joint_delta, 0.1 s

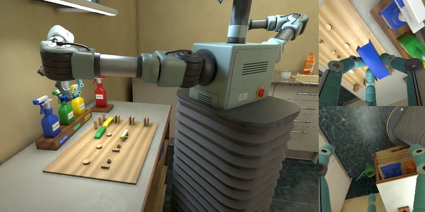R joints 0 116 15 126 -93 104 96, 306 -388 312, 0 0 -100, 0 100 0, 142, tips 0 -82 147, 71 41 147, -71 41 147. L joints 104 74 -93 89 -130 125 12, 440 517 233, 0 -1 -100, 76 66 -1, 25, tips 0 26 146, 13 -11 143, -13 -11 143. Torso joints 392. Base. Camera -418 627 494, 77 -52 -36, -55 -83 2

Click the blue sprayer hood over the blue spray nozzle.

L552457468332452547398485t500490497i498505498m501505499 B500500500
